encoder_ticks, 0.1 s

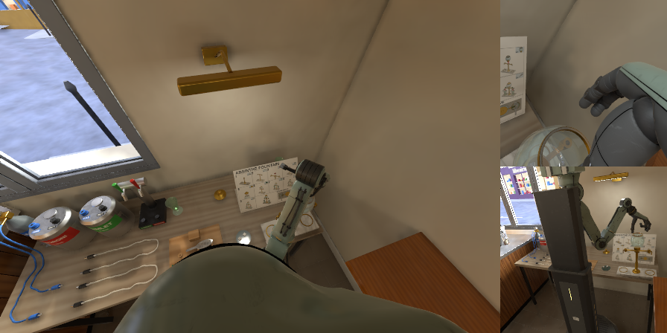R joints 48 16 127 -11 -108 9, 402 -389 419, -2 0 -100, 44 -90 -1, 94, tips 19 -1 149, 31 113 150, 8 113 150, -13 48 79. Torso joints 826. Base. Head -18 50. Camera 103 -24 1042, 61 -20 -77, -31 -95 0
2598,2230,3495,1928,822,2148,94,19,-1,149,31,113,150,8,113,150,-13,48,79,826,0,0,2048,1842,2617

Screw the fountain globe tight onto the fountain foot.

2632,2233,3496,2017,817,2067,95,19,-1,149,31,113,150,8,113,150,-14,49,79,826,0,0,2048,1842,2617
